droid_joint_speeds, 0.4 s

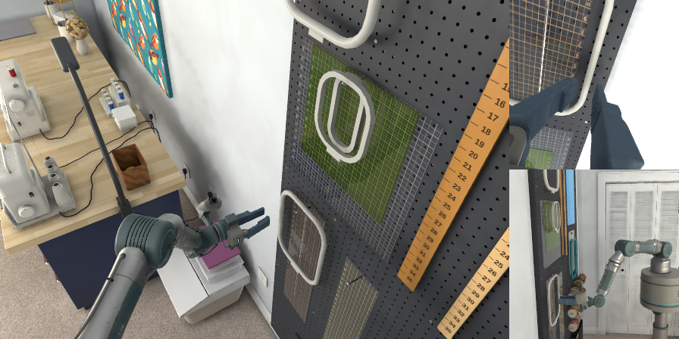R joints -90 76 74 50 -68 -22, 199 808 1113, 70 71 -3, -72 70 0, 28. Torso joints 443. Camera 386 -44 2148, -18 70 -69, 97 25 1

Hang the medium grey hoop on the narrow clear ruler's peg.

[0.00, 0.04, -0.05, 0.01, -0.02, -0.03, 0.69, 0.000]
